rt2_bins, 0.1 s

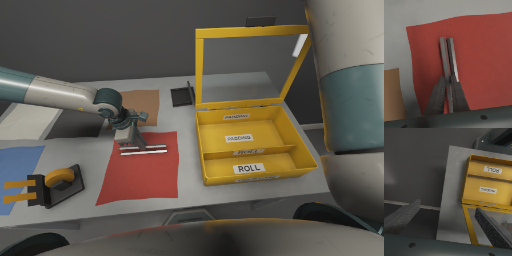R 482 -570 1322, 0 0 -100, 0 100 0, 128. L 460 174 891, 0 -12 -99, -100 2 0, 14. Base. Head -6 54. Camera 128 -7 1460, 58 -6 -82, -10 -100 0

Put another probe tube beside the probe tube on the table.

0 128 128 128 128 128 128 0 128 127 126 128 128 128 236 128 128 128 128 128
